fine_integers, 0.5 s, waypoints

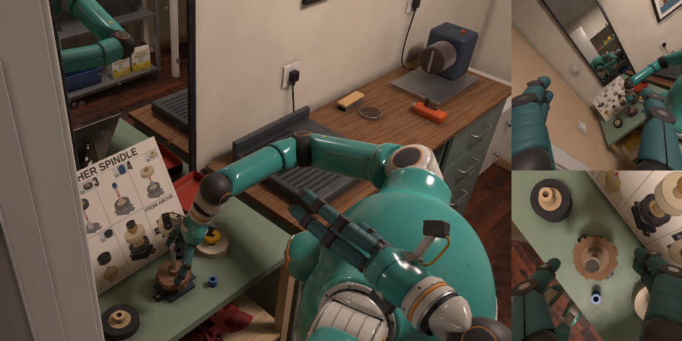R 487 1 95, 32 24 -92, 63 -77 1, 108, tips 0 -63 146, 12 61 147, -12 62 146. L 51 248 616, 86 -51 -1, -41 -68 -61, 126, tips 0 75 145, 12 -74 147, -12 -74 147. Base. Camera -81 789 1085, 34 -73 -59, -88 -46 6
48721,112,9535,-27865,-9969,-5873,10778,0,-6312,14582,1152,6145,14673,-1152,6208,14634,5122,24820,61560,-18011,12140,-21477,12610,0,7512,14545,1151,-7409,14653,-1152,-7409,14653,0,0,0

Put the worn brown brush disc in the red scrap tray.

49065,302,9101,-27838,-9785,-5996,10857,0,-6349,14556,1151,6185,14665,-1151,6248,14626,5125,24814,61557,-18015,12143,-21479,12610,0,7516,14544,1152,-7410,14652,-1152,-7410,14652,-18,10,-3
